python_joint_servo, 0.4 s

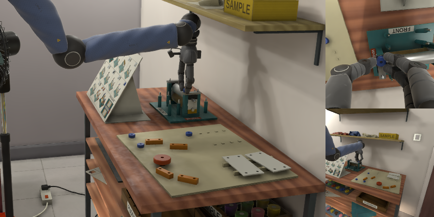R joints 32 7 38 73 -44 -107 -34, 825 -579 901, 3 3 -100, 76 65 5, 14, tips 0 -19 175, 15 18 177, -15 18 177. Torso joints 930. Base. Camera -1007 -1558 1464, 82 49 -30, 52 -85 4
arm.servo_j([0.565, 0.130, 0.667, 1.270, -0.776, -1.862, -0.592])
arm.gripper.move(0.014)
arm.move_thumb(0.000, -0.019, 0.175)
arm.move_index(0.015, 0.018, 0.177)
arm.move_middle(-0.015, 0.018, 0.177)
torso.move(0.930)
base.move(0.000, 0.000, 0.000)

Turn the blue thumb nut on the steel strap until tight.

arm.servo_j([0.504, 0.151, 0.546, 1.334, -0.477, -1.822, -0.149])
arm.gripper.move(0.000)
arm.move_thumb(0.000, -0.003, 0.169)
arm.move_index(0.015, 0.004, 0.172)
arm.move_middle(-0.015, 0.004, 0.172)
